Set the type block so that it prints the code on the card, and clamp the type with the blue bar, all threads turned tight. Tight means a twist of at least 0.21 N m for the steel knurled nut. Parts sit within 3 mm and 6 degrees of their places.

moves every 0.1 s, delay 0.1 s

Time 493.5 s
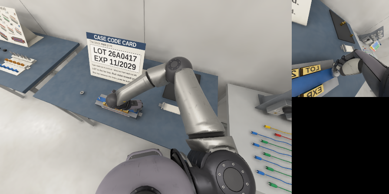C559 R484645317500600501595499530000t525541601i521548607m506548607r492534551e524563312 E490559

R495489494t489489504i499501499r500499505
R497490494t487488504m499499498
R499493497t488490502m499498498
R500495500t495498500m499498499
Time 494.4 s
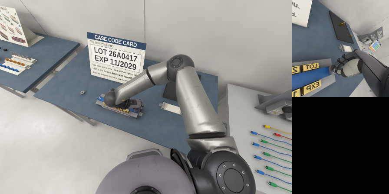C559 R484642317500600501595500530005t512531605i520547606m505548605r492534555e525561313 E490559

R500491499
R500483499
R499484499
R499491499
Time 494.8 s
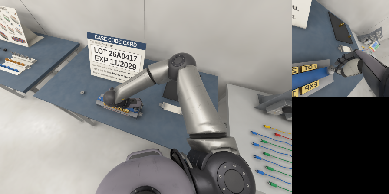C559 R484638317500600501595500530005t512531605i520547606m505548605r492534555e526559313 E490559

hold
hold
hold
B502503504
B507513515
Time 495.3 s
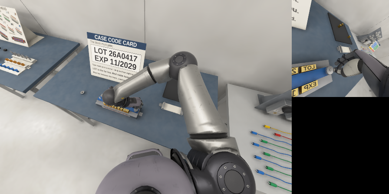C559 R484637317500600501595500530005t512531605i520547606m505548605r492534555e525558313 E490559

B514527530
B520539544
B524546553
R497500501 B525549556
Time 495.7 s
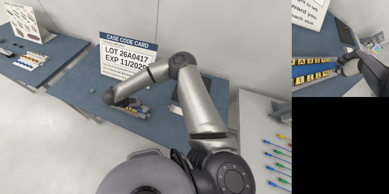C559 R483637317500600501595500530005t512531605i520547606m505548605r492534555e525558313 E490559

B524547554
B520540546
B515529533
B508515518
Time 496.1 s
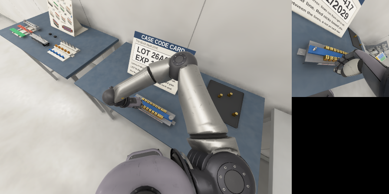C559 R484637316500600500595500530005t512531605i520547606m505548605r492534555e525558313 E490559

R504499498500500501500
hold
hold
hold
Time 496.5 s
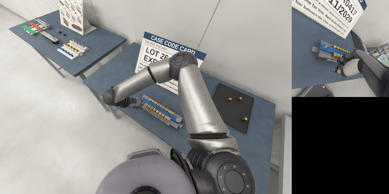C559 R483637317499600501595501530005t512531605i520547606m505548605r492534555e525558313 E490559

hold
hold
hold
hold
